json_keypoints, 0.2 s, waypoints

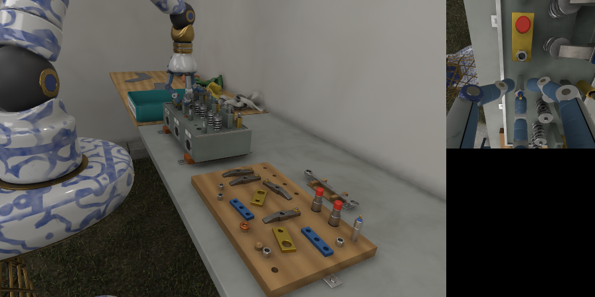R 440 287 122, 0 0 -100, 88 -48 0, 21, tips 0 -18 146, 16 9 147, -16 10 147. Base. Camera 163 -577 354, 41 82 -41, 90 -43 4
{"arm": {"points": [440.1, 286.4, 241.8, 422.0, 296.7, 121.9, 458.1, 277.2, 121.8], "thumb": [0.0, -18.2, 146.5], "index": [16.2, 9.3, 146.8], "middle": [-16.0, 9.7, 146.9]}, "base": [0.0, 0.0, 0.000]}

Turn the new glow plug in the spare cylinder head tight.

{"arm": {"points": [440.0, 286.1, 241.9, 421.6, 278.3, 121.9, 458.4, 294.3, 121.9], "thumb": [0.0, -18.3, 146.5], "index": [16.1, 9.2, 146.8], "middle": [-15.8, 9.9, 146.9]}, "base": [0.2, 0.1, 0.001]}
